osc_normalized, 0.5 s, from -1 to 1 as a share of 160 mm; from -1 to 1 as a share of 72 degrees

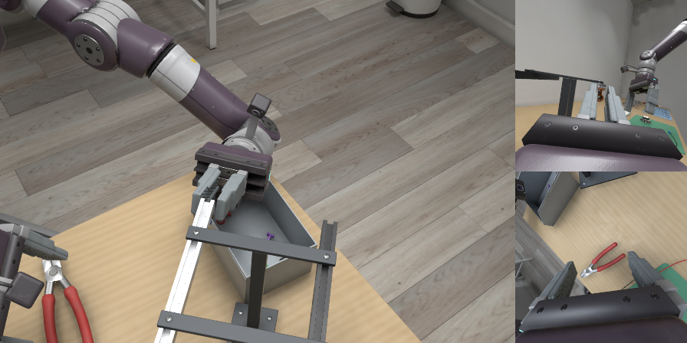R 495 -229 934, 22 35 -91, 28 -92 -29, 94. L 633 -72 983, 5 -91 41, -100 -7 -1, 18. Camera 784 -414 1481, -18 62 -76, 94 33 5

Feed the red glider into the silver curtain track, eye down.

[0.000, 0.000, 0.000, 0.000, 0.000, 0.000, -1.00, -0.019, 0.129, -0.031, 0.038, 0.066, -0.021, 0.61]
